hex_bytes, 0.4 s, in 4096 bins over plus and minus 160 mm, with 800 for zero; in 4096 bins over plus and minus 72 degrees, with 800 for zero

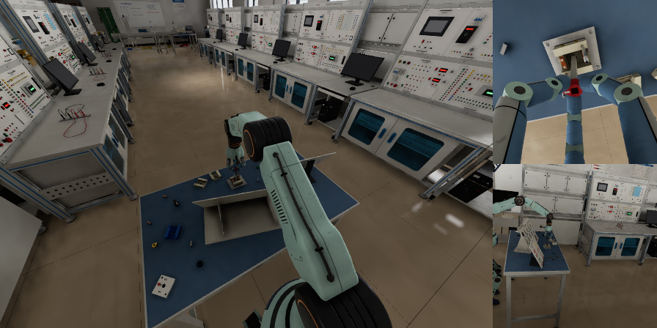R -59 624 648, -1 100 -2, -95 0 31, 13, tips 0 -14 146, 12 7 146, -14 7 146. Base. Camera 748, 0 68 74, 100 0 0

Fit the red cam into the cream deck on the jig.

7FC8098548037FB7FDFFF800800800800800800800800800800800800
